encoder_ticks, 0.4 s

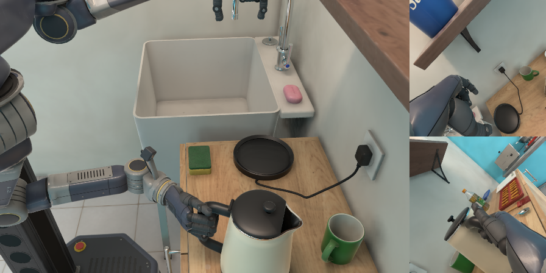R joints 39 -21 -53 98 71 54 6, 475 -208 146, 100 -5 0, -5 -100 -1, 0, tips 65 96 80, 22 52 82, 5 52 82, -12 50 79, -30 56 83. L joints 6 108 -51 74 58 -112 48, 518 8 490, 6 3 -100, -99 12 -6, 46, tips 15 -4 125, 15 -87 125, 6 -44 75, -10 -40 66, -21 -39 60. Torso joints 593. Camera 408 -714 786, 4 76 -65, 100 -6 -1
2489,1813,1447,3167,2851,2657,2113,0,65,96,80,22,52,82,5,52,82,-12,50,79,-30,56,83,2119,3281,1470,2890,2713,776,2590,46,15,-4,125,15,-87,125,6,-44,75,-10,-40,66,-21,-39,60,593

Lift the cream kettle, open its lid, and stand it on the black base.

2525,1834,1400,3150,2874,2707,2098,0,64,96,79,22,49,78,5,50,78,-12,49,75,-30,55,81,2138,3246,1464,2963,2695,851,2508,39,15,-9,125,14,-82,125,6,-44,75,-10,-41,66,-21,-39,60,593
